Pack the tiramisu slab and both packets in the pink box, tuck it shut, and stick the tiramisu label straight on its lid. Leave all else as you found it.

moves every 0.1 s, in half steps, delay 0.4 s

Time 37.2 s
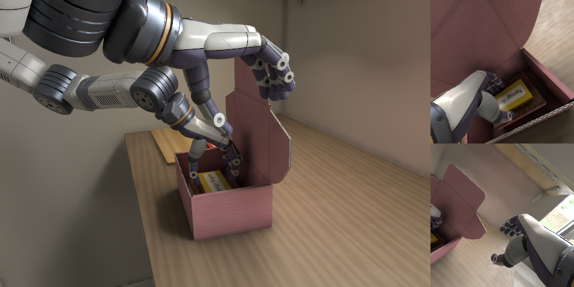C519 R509515348540588525575453547060t515509624i521584626m504584625r488585622l473587609e418473263 L497563405500600500403500476063t515492624i521415626m504415625r487414622l472413609e405522448

L476510621
L476510619500500498500e452508587
L476510617502500498500e451502583
L480510617502498498500e451498575
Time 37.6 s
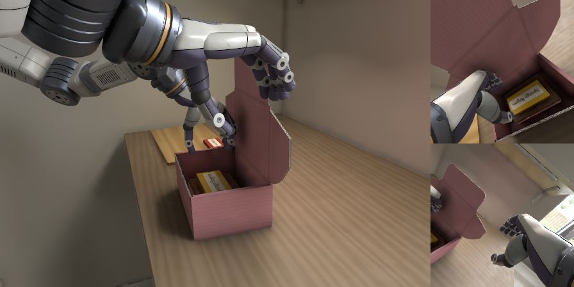C519 R509515348540588525575453547060t515509624i521584626m504584625r488585622l473587609e418473263 L495551417500600501403501476066t515493624i521413626m504413625r487412622l473413609e404520459

L484514617500498498500
L490518620500496496500
L496522620500496494500
L500526616502496494500
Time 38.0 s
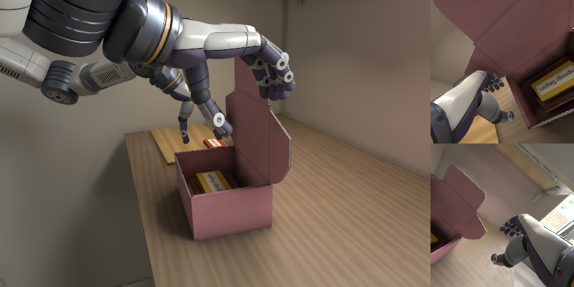C519 R509515348540588525575453547060t515509624i521584626m504584625r488585622l473587609e418473263 L490553440502600501403502476066t515493624i521413626m504413625r487412622l473413609e394522476

L506526617502496494500
L511528615502496494500
L515530611503496492500e484486523
L514526591503496492500
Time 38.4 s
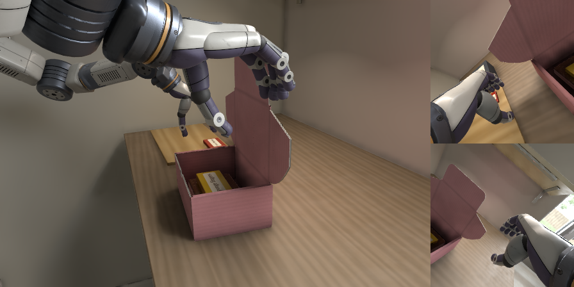C519 R509515348540588525575453547060t515509624i521584626m504584625r488585622l473587609e418473263 L487556464505600501404505474066t515493624i521413626m504413625r487412622l473413609e384522487

L512516567
L506510534
hold
L500500500
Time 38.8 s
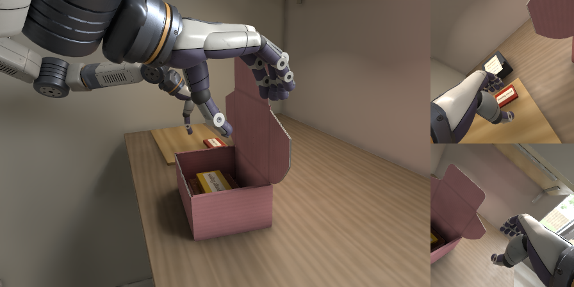C519 R509515348540588525575453547060t515509624i521584626m504584625r488585622l473587609e418473263 L489562487509600503405509471066t515493624i521413626m504413625r487412622l473413609e379520493

hold
hold
L506516500t500497500i500501500m500501500r500503500
L514532499t500493500i500503500m500502500
